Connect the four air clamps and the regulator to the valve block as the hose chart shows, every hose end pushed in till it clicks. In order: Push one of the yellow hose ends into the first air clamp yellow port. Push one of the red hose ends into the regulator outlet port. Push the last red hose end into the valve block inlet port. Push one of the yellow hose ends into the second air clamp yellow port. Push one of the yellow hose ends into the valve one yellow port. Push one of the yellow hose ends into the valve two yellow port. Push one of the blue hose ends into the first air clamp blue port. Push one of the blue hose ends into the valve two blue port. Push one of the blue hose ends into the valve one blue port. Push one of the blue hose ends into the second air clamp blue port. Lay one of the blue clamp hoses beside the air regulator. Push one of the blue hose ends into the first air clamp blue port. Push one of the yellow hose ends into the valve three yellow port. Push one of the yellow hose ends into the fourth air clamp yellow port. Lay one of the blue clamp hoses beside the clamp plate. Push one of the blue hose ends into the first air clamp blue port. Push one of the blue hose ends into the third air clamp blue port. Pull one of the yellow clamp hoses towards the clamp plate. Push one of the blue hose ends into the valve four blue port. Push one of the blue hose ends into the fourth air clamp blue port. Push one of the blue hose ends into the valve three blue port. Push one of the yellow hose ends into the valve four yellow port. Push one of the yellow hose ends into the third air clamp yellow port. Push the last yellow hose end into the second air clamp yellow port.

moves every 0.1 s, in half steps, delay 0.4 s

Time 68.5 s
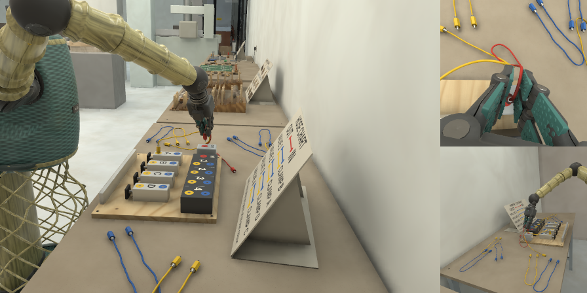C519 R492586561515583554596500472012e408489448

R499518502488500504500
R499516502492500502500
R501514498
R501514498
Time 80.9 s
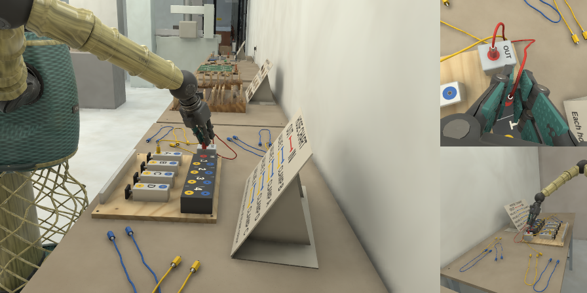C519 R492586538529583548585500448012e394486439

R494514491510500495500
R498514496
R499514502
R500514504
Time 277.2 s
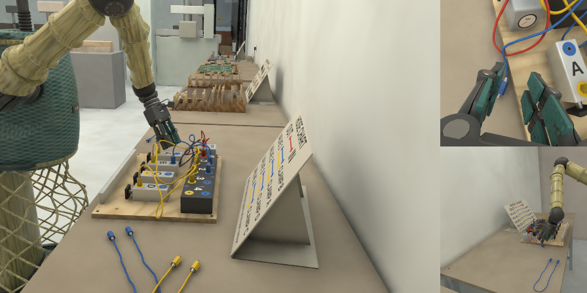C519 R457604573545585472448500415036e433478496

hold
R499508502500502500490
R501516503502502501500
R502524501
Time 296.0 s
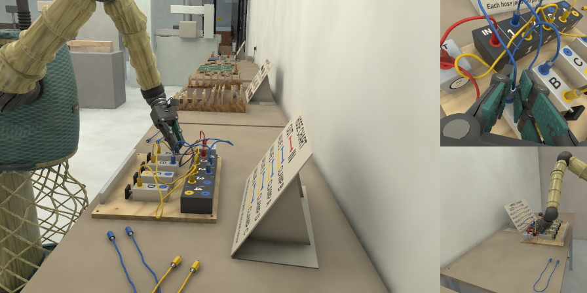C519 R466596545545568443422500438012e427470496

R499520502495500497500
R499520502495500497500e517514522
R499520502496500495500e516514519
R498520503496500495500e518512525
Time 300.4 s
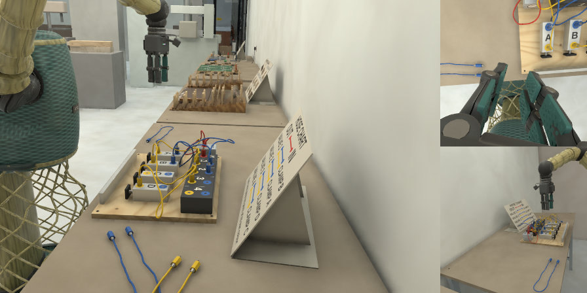C519 R446543578500600500461500408030e400460469

hold
hold
hold
B500500498
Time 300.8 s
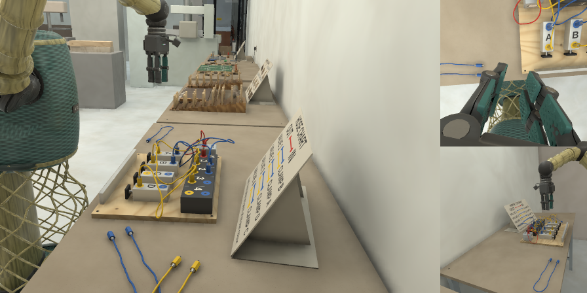C519 R446543578500600500461500408030e400461469

B500500489
B500500473
R499498497 B500500457
R499498495 B500500444
B500500436
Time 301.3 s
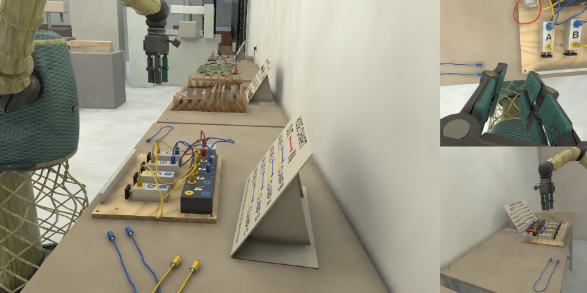C519 R446544577500600500461500408030e400461469

B500500432
B500500434
B501500440
B501500451
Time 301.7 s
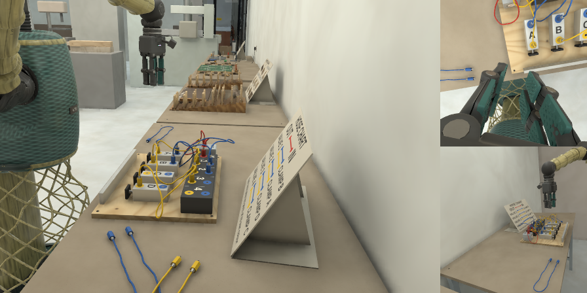C519 R443544561500600500451500413030e385461459

B500500465
B500500482
R501500505
hold
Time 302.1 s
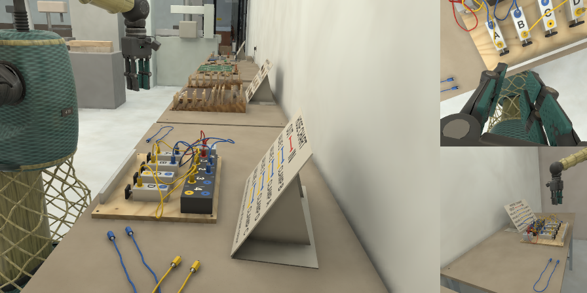C519 R435544536500600500435500424030e359461447

hold
hold
R498492511500494500500
R501488529500486500500
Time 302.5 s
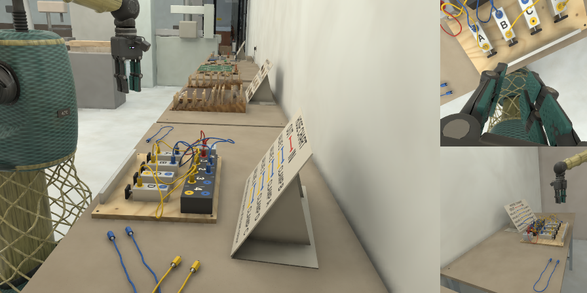C519 R432544528500600500430500429030e349461444

R504492566500468500500e541494530
R503502598500450500500e567498541
R504518605500438500500e580504546
R503530598500432500500e580512542
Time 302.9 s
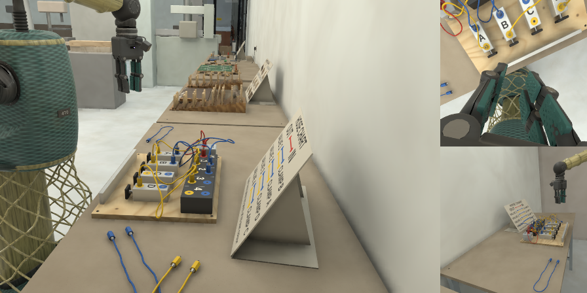C519 R432543529500600500431500427030e350460445

R499536591501432498500e578520538
R499538586502432497500e577524535
R497540585502432497500e576528537
R497542585501430498500e576532540
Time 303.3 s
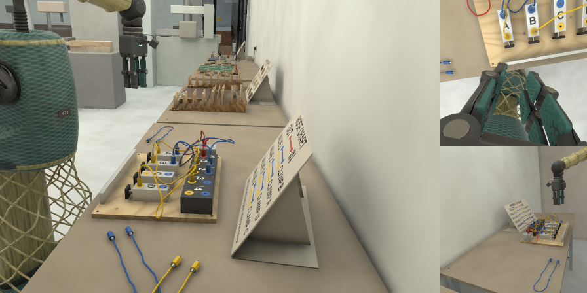C519 R433544547500600500459500409030e362460453

R497542582501430498500e575536541
R496542580501432498500e572538539
R492542577504432498500e569542540
R492542577504432498500e567544543
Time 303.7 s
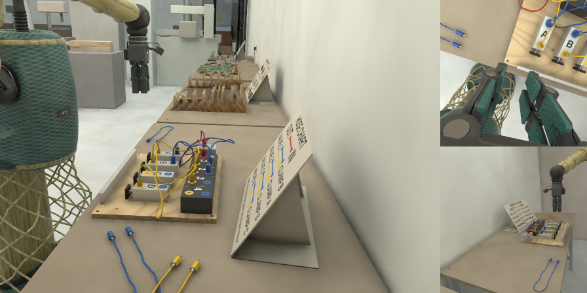C519 R433552566502600500508500400030e379464462

R491542576503432499500e565546547
R491544576503432499500e564548549
R491548576503434499500e564552553
R490554578504436498500e563556557
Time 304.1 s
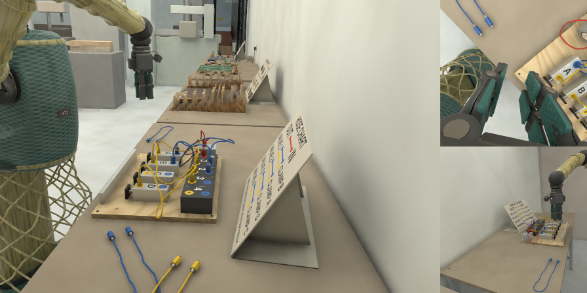C519 R432561583503600501557500418030e395472472

R490568574503446499500e560556560
R493576566503460499524e552552560
R495580553503478499500e544546555
R497580543501492498500e535540550
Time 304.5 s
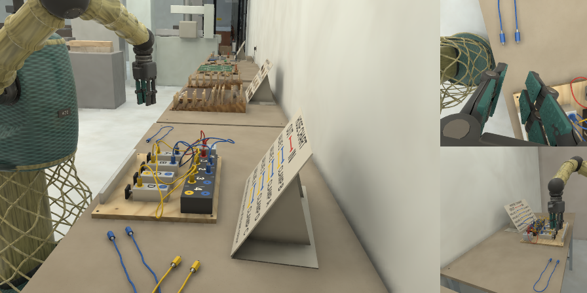C519 R429572602501600504592500462030e413485486

R499576537e530536547
R499572532e526534542
R502554524
R501534514
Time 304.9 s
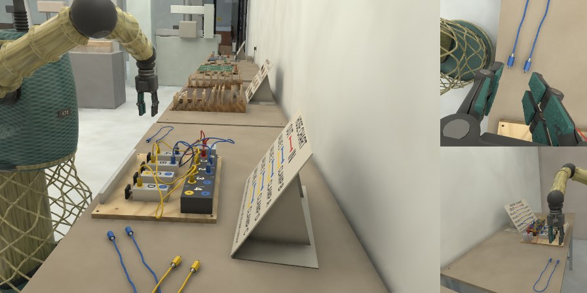C519 R428586614500600505599501486051e421493496

R500514504
R500504500
hold
hold
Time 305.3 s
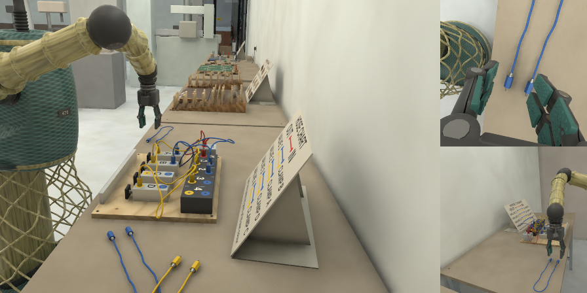C519 R428601621501600505599500487054e427500506

hold
hold
hold
R498498499
hold
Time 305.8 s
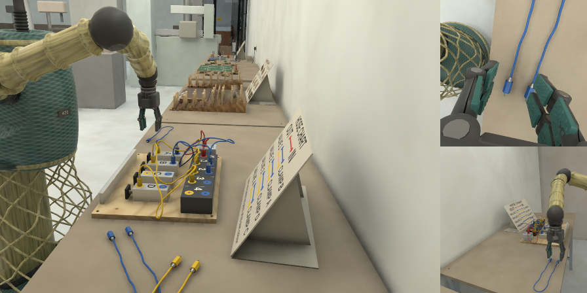C519 R428603622501600506599500486054e427501507

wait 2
R499512502500500500476
R497524501
R496536502e510522506
R495540504
R496536502
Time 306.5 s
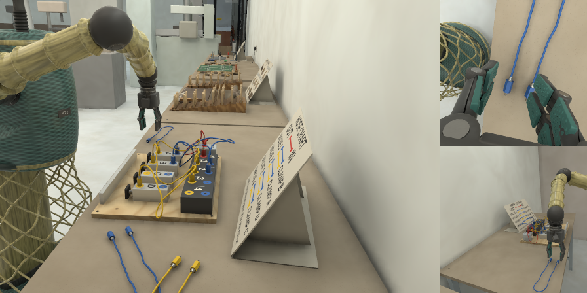C519 R428603622501600506599500486054e427501507

R499526502
R500516500
R500512500
hold
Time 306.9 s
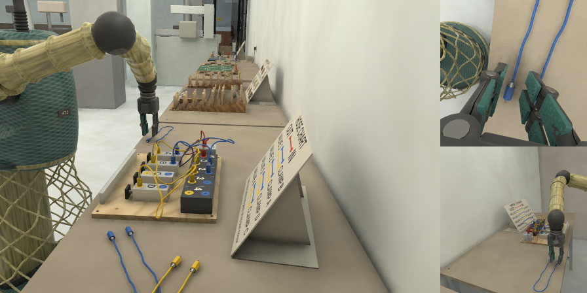C519 R427610622501600506599500486030e429504509

hold
R500498500500498500477
hold
R500500500
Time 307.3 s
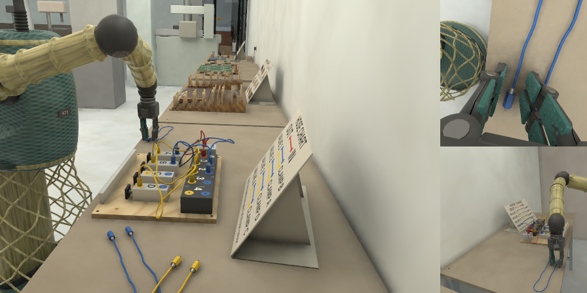C519 R427614623501600506599500486030e430506510

hold
hold
hold
R500486500
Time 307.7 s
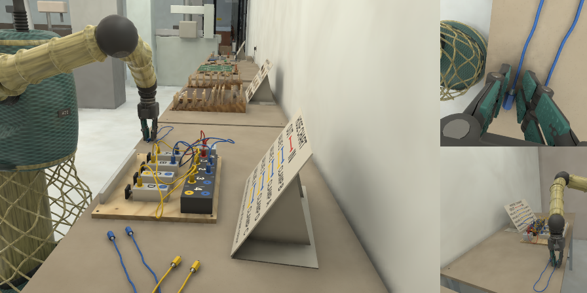C519 R427614622501600506599500487014e430506510

R501470491504502500500
R504456451515502498500e459436433
R509452409530502497500e421390391
R512458385540502496500e399386366
R514476382545502495500e397422357
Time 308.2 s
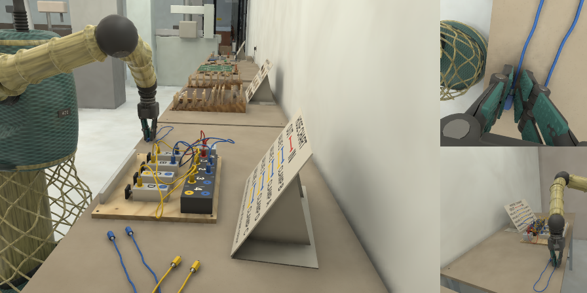C519 R427612622501600506599500487013e429504508

R517502391545502495500e417488348
R517520403541502495500e436528360
R510526415531500495500e448546379
R503518429521500496500e454554395
